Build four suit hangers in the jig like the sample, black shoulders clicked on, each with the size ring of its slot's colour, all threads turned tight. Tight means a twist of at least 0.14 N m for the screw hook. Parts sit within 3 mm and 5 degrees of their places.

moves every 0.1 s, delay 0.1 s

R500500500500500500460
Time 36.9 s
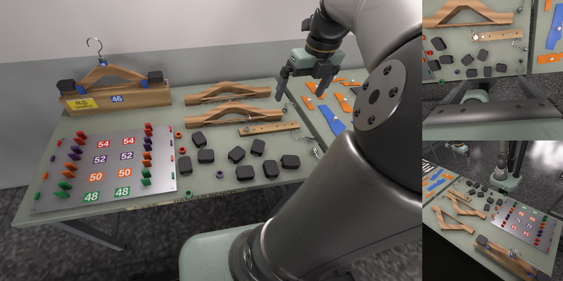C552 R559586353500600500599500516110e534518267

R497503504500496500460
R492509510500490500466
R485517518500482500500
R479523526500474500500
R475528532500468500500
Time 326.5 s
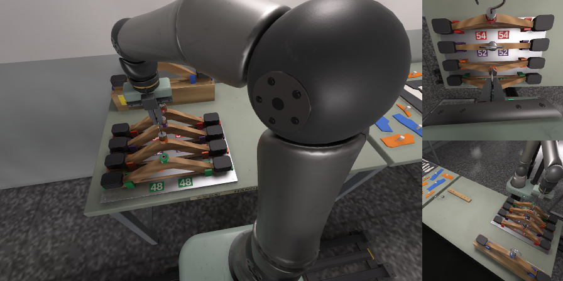C552 R459602345499600501600501501004e518521279

R499502500499557500500
R499502500499557501500
R499502499500558501500
R499502499500558501500
R499502499499558501500
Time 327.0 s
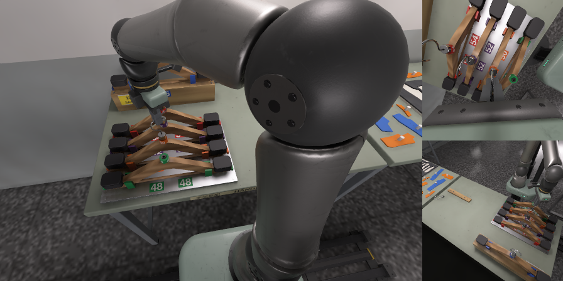C552 R459602345499600501547502412004e517521278

R499502500499558501500
R499502500499557500500
R499502500499553500522
R499502500500534501500
hold
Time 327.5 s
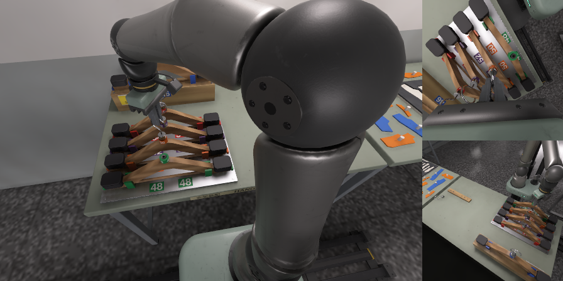C552 R459602344499600501450500413026e517521278

R501500500500502500500
R500500500500496500536
R500500500500475500500
R500500499500453500500
R500500500501444499500
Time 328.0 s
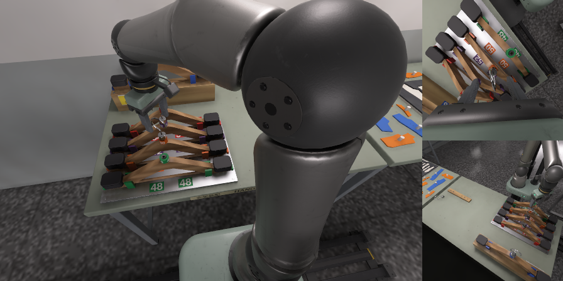C552 R459602344499600501469500405062e517521278

R500500500501442500500
R500500500500441500500
R500500500500441499500
R500500500501442499500
R500500500501442500500
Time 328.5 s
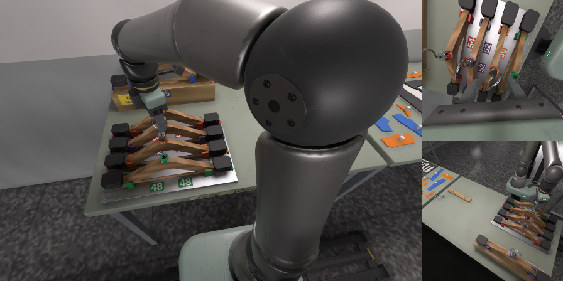C552 R459602344499600501571501430062e517521279

R500500500500441500500
R500500500500441500500
R500500500501442500500
R500500500501442499500
R500500500501441499500
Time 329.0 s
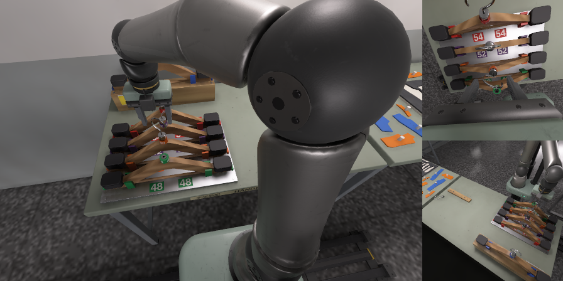C552 R459602344499600501595501532062e518521279

R500500500500441500500
R500500500500441500500
R500500501501442499500
R500500500501442499500
R500500500500442500500
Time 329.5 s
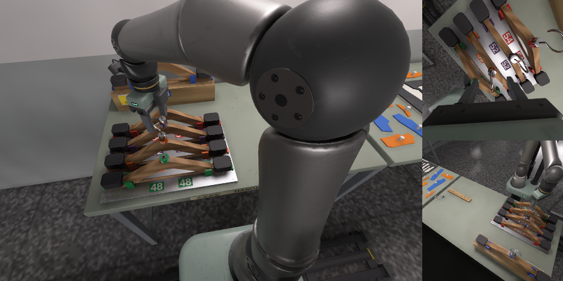C552 R459602344499600501513499599062e519521280

R500501500500442500500
R500500500501441500500
R500500499501441500500
R500500500501442500500
R500500500501442500500
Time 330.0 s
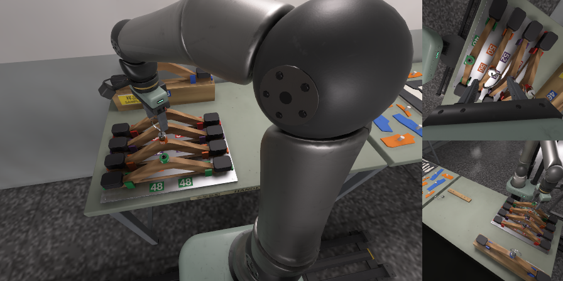C552 R459602344499600501417499556062e520521280

R500500500501442499478
R500500500501441499500
R500500500500445500460
R500502500500466500490
R499501500500488500489
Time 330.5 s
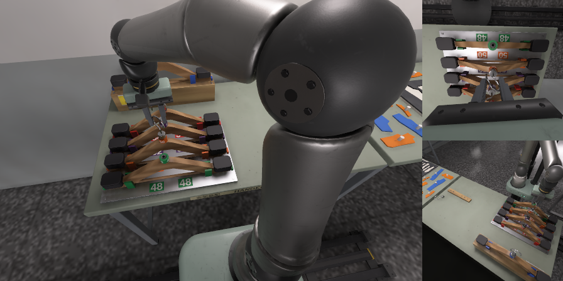C552 R459602344499600501409500458005e520521281

hold
hold
hold
hold
hold
R500500500500525500500
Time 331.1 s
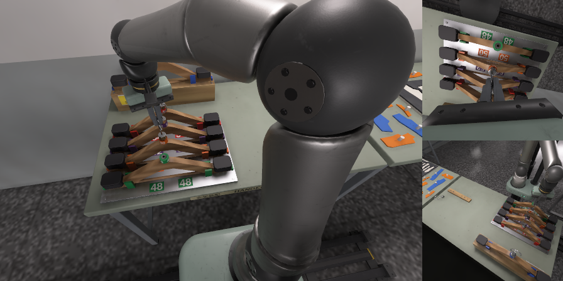C552 R459602344499600501411500454004e520521281

R500500500500550501500
R500500500499558501500
R499500500499558500500
R499500500499558500500
R500500500499559500500
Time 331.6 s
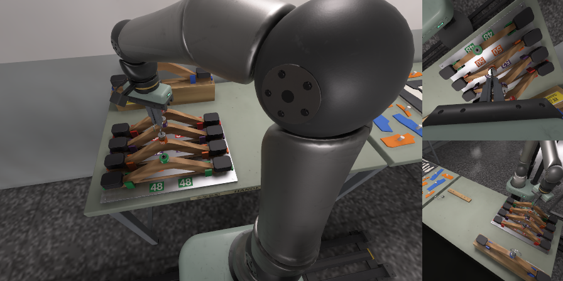C552 R459602344499600501414499552004e519521281

R500500500499559500500
R500500500499558501500
R499500499500558501500
R499500499500559501500
R499500500499559501500
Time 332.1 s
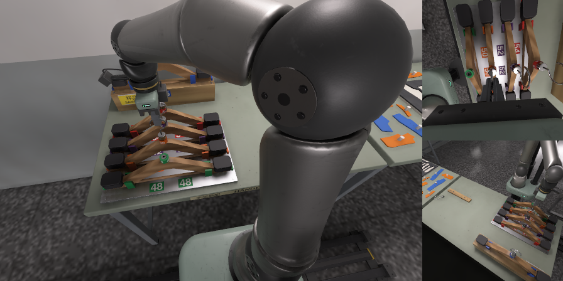C552 R459602344499600501509499600004e519521280

R499500500499558501500
R499500500499558501500
R500500500500559501500
R500500500500559500500
R500500501499559500500
